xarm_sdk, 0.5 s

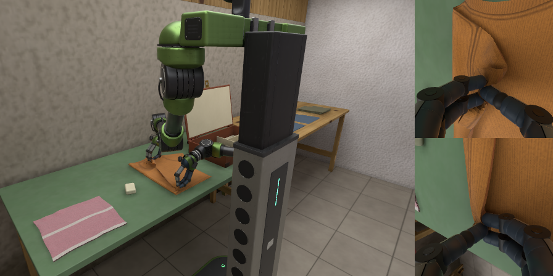R 288 71 34, 0 62 -79, 1 -79 -62, 0, tips 0 -4 141, 12 6 144, -12 5 144. L 594 15 43, -1 58 -82, 0 -82 -58, 0, tips 0 4 141, 12 -6 144, -12 -6 143. Base. Camera -518 743 665, 64 -69 -35, -73 -68 2
right.set_servo_cartesian([288.1, 71.1, 33.9, -141.8, -0.2, 0.4])
right.set_gripper_position(0)
right.move_thumb(0.0, -3.9, 140.9)
right.move_index(11.5, 6.3, 143.9)
right.move_middle(-11.5, 4.7, 143.5)
left.set_servo_cartesian([594.4, 14.7, 42.9, -144.7, 0.4, 0.2])
left.set_gripper_position(0)
left.move_thumb(0.0, 4.1, 141.4)
left.move_index(11.5, -5.9, 143.5)
left.move_middle(-11.5, -5.8, 143.4)
base.move(0.0, 0.0, 0.0)

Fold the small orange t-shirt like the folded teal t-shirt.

right.set_servo_cartesian([288.2, 67.7, 30.1, -139.8, -0.3, 0.3])
right.move_thumb(0.0, 15.9, 128.5)
right.move_index(11.5, -12.2, 134.1)
right.move_middle(-11.5, -11.5, 134.8)
left.set_servo_cartesian([594.5, 7.0, 31.8, -144.0, -0.2, 0.3])
left.move_thumb(0.0, -16.5, 128.3)
left.move_index(11.5, 11.3, 134.8)
left.move_middle(-11.5, 11.0, 134.8)
base.move(-0.1, 0.1, 0.0)
